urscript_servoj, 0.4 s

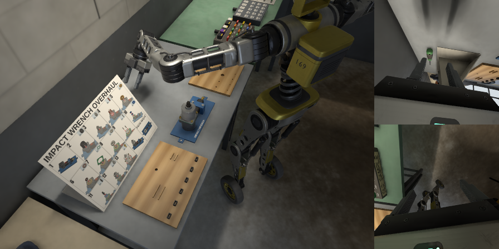R joints 104 93 -101 115 -89 93 -128, 330 -431 190, 0 0 -100, -50 -87 0, 110. L joints 63 76 -72 85 -128 99 125, 370 602 135, -21 56 -80, -90 -43 -6, 50. Torso joints 481. Base. Camera -487 814 911, 53 -31 -79, -51 -86 0
servoj([1.8128, 1.6237, -1.7584, 2.0056, -1.5589, 1.6212, -2.2340]) # right
rq_move(0) # right
servoj([1.0946, 1.3338, -1.2591, 1.4909, -2.2285, 1.7356, 2.1887]) # left
rq_move(140) # left
set_torso([0.481])
set_base([0.000, 0.000, 0.0000])

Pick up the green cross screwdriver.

servoj([1.8133, 1.6242, -1.7578, 2.0059, -1.5586, 1.6223, -2.2341]) # right
servoj([1.0589, 1.2125, -1.3950, 1.1466, -2.3628, 1.5679, 2.2379]) # left
set_base([0.000, 0.000, 0.0002])
